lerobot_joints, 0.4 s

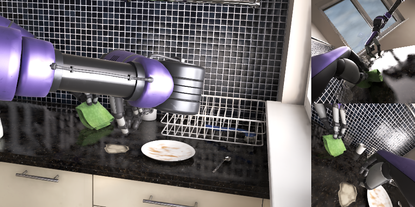R joints 82 9 -95 97 -148 61 -109, 738 201 75, 18 12 -98, 82 53 22, 22, tips 26 58 218, 41 106 219, 11 106 219, -17 70 116, -38 68 104. L joints -63 108 29 91 22 50 53, 704 502 106, 28 -54 -79, -37 70 -61, 0, tips 25 -67 218, 43 -90 220, 10 -94 220, -18 -75 98, -39 -74 89. Torso joints 507. Camera -12 -1170 614, 52 81 -27, 85 -53 4
{"right_j1.pos": 81.6, "right_j2.pos": 8.8, "right_j3.pos": -95.3, "right_j4.pos": 97.3, "right_j5.pos": -147.7, "right_j6.pos": 61.1, "right_j7.pos": -108.6, "right_grip.pos": 13, "right_thumb_x.pos": 26.5, "right_thumb_y.pos": 57.9, "right_thumb_z.pos": 218.0, "right_index_x.pos": 41.2, "right_index_y.pos": 106.1, "right_index_z.pos": 219.2, "right_middle_x.pos": 10.8, "right_middle_y.pos": 106.5, "right_middle_z.pos": 219.1, "right_ring_x.pos": -17.2, "right_ring_y.pos": 70.3, "right_ring_z.pos": 115.6, "right_little_x.pos": -37.6, "right_little_y.pos": 68.4, "right_little_z.pos": 103.9, "left_j1.pos": -63.0, "left_j2.pos": 108.5, "left_j3.pos": 28.7, "left_j4.pos": 90.7, "left_j5.pos": 21.7, "left_j6.pos": 49.6, "left_j7.pos": 53.3, "left_grip.pos": 0, "left_thumb_x.pos": 25.3, "left_thumb_y.pos": -67.0, "left_thumb_z.pos": 217.7, "left_index_x.pos": 42.6, "left_index_y.pos": -90.3, "left_index_z.pos": 219.8, "left_middle_x.pos": 10.4, "left_middle_y.pos": -93.7, "left_middle_z.pos": 220.4, "left_ring_x.pos": -17.9, "left_ring_y.pos": -74.8, "left_ring_z.pos": 98.0, "left_little_x.pos": -38.6, "left_little_y.pos": -73.7, "left_little_z.pos": 89.0, "t1.pos": 506.7}

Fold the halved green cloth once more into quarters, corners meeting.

{"right_j1.pos": 81.7, "right_j2.pos": 8.8, "right_j3.pos": -95.3, "right_j4.pos": 97.3, "right_j5.pos": -147.7, "right_j6.pos": 61.1, "right_j7.pos": -108.6, "right_grip.pos": 13, "right_thumb_x.pos": 26.5, "right_thumb_y.pos": 58.0, "right_thumb_z.pos": 218.0, "right_index_x.pos": 41.2, "right_index_y.pos": 105.5, "right_index_z.pos": 219.2, "right_middle_x.pos": 10.8, "right_middle_y.pos": 106.6, "right_middle_z.pos": 219.1, "right_ring_x.pos": -17.2, "right_ring_y.pos": 70.4, "right_ring_z.pos": 115.8, "right_little_x.pos": -36.9, "right_little_y.pos": 68.2, "right_little_z.pos": 103.1, "left_j1.pos": -62.0, "left_j2.pos": 109.3, "left_j3.pos": 24.1, "left_j4.pos": 88.8, "left_j5.pos": 26.1, "left_j6.pos": 53.6, "left_j7.pos": 49.4, "left_grip.pos": 0, "left_thumb_x.pos": 28.5, "left_thumb_y.pos": -90.5, "left_thumb_z.pos": 209.9, "left_index_x.pos": 38.8, "left_index_y.pos": -78.7, "left_index_z.pos": 215.8, "left_middle_x.pos": 9.6, "left_middle_y.pos": -81.5, "left_middle_z.pos": 214.3, "left_ring_x.pos": -18.2, "left_ring_y.pos": -75.5, "left_ring_z.pos": 97.5, "left_little_x.pos": -37.6, "left_little_y.pos": -73.0, "left_little_z.pos": 89.3, "t1.pos": 506.3}
